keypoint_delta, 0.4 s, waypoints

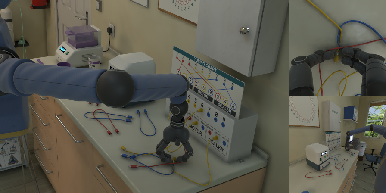R 178 997 1437, 0 100 0, -100 0 7, 21, tips 0 -23 159, 15 21 160, -15 21 160. Base. Camera 1909, 2 44 90, 100 -5 0

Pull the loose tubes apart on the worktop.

R501503496495500500504500499t500500500i500500500m500500500 B500500500
